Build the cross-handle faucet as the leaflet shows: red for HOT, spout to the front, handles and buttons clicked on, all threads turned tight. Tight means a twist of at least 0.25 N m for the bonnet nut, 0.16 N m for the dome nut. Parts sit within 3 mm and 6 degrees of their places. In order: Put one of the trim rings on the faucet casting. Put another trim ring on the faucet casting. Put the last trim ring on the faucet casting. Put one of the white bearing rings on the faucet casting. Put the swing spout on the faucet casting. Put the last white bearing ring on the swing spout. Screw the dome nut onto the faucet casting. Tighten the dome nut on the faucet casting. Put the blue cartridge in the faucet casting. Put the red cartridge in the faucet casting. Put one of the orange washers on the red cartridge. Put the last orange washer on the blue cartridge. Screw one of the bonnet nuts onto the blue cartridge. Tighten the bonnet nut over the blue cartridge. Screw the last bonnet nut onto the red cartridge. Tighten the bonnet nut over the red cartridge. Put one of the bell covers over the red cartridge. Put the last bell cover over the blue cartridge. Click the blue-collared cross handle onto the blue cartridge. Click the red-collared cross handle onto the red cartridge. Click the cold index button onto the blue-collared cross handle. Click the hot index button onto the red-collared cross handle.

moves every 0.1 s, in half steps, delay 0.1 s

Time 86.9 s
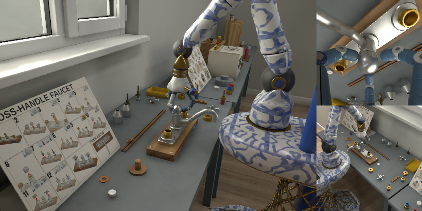C522 R527607501500600500401500490042t500471632i525515632m476515632e581484488

R499500498500388500500
R502500499500388500500
R502500499502390499500
R502500499502408499500
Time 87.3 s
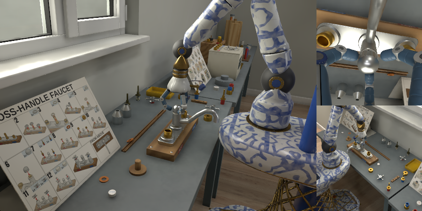C522 R527607500500600500441500420042t500471632i525515632m476515632e582485492

R500500500499430498500
R500500500500460500500
hold
R500500500500498500500
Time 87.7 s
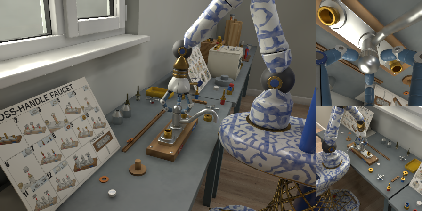C522 R527607500500600500480500402042t500471632i525515632m476515632e582485494

R500500500
hold
Rt500503500i498499500m502498500
Rt500505500i496497500m504497500
